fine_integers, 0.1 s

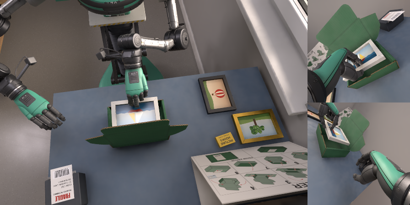R 567 -243 972, 24 23 -94, 66 67 34, 29, tips 15 25 124, 21 69 125, 4 69 125, -12 70 121, -28 72 109. L 537 35 952, 19 0 -98, -98 1 -19, 11, tips 14 -30 124, 24 -55 126, 5 -56 126, -10 -43 56, -22 -42 51. Base. Camera 844 66 1626, -40 6 -92, 15 99 0
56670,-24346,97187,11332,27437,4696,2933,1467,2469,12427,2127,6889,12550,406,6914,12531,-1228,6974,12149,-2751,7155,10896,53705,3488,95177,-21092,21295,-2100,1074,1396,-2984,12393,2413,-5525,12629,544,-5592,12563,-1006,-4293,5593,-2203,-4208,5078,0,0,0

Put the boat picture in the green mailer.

56658,-24354,97198,11332,27436,4700,2912,1514,2522,12454,2148,6892,12569,420,6892,12513,-1226,6979,12146,-2772,7144,10897,53867,3448,94672,-21275,21381,-1937,0,1675,-5082,11699,2150,-4250,12063,572,-4427,12019,-1036,-4231,5624,-2150,-4166,5103,0,-5,1
